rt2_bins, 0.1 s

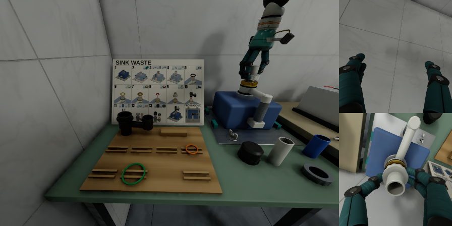R 455 -551 200, -1 0 -100, 8 100 0, 46, tips 0 -33 145, 12 30 146, -12 31 146. L 357 34 901, 91 40 -9, 0 -22 -97, 126, tips 0 75 145, 12 -74 147, -12 -74 147. Base. Head -27 29. Camera 186 -42 283, 78 -40 -48, -46 -89 0

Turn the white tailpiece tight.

0 128 127 128 127 128 87 191 128 128 128 128 128 128 128 128 128 128 128 128 128 128 128 0 128 128 128 128 128 128 128 128 128 128 128 128 128 128
